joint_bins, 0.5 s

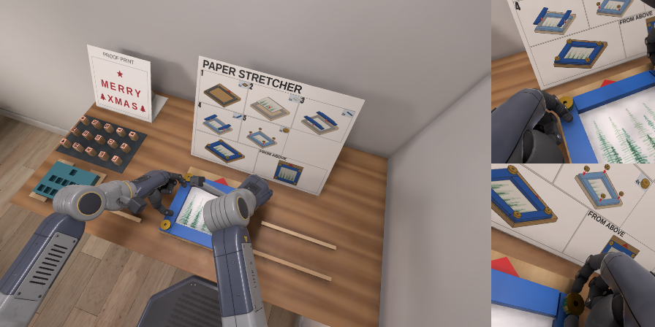R joints -24 10 -6 82 -26 -67 50, 484 -61 834, 0 0 -100, 97 -26 0, 15, tips 15 27 106, 21 69 109, 7 45 70, -10 41 62, -22 41 56. L joints 3 -12 1 100 28 -53 -4, 414 125 846, 0 -43 -90, -100 -2 1, 47, tips 15 -4 124, 15 -89 124, 7 -43 74, -10 -40 66, -21 -39 59. Torso joints 686. Base. Camera 261 -104 1470, 45 12 -88, 33 -94 4

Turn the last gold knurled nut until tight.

128 128 128 128 128 128 128 0 126 136 127 130 120 127 128 128 128 128 128 128 128 128 128 128 128 128 128 128 128 128 133 128 128 128 128 128 128 128 128 128 128 128 128 128 128 128 128 128 128 128
